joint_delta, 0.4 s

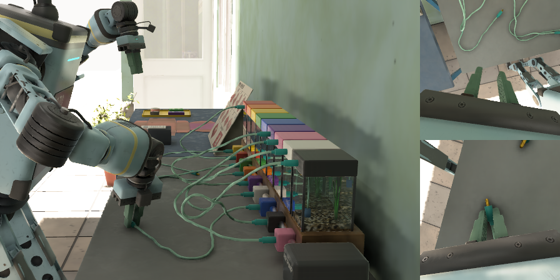R joints 72 62 -86 123 80 -67 -64, 307 -217 835, -18 29 -94, 85 52 0, 13. L joints 132 97 -78 133 111 -107 14, 279 411 1171, 19 -9 -98, -45 -89 0, 30. Torso joints 475. Base. Camera 419 -1527 1294, 6 98 -19, 100 -6 1

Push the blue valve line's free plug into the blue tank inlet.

R509504509513508490518487 B500500500
